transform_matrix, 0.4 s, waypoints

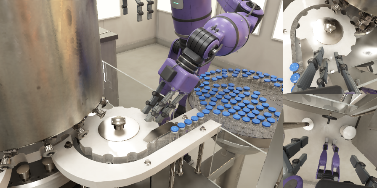R 406 79 1167, 0 0 -100, 0 -100 0, 128. L 678 516 1005, 52 -23 -82, -4 -97 24, 28. Camera 1108 997 1443, -54 -67 -50, -78 63 0
right matrix: 1.000 -0.001 0.000 0.406 -0.001 -1.000 0.000 0.079 0.000 0.000 -1.000 1.167; gripper: 0.128
left matrix: 0.853 -0.040 0.520 0.678 0.094 -0.969 -0.229 0.516 0.513 0.244 -0.823 1.005; gripper: 0.028

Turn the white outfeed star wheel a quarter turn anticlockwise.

left matrix: 0.846 -0.017 0.533 0.680 0.113 -0.971 -0.210 0.503 0.521 0.238 -0.820 1.005
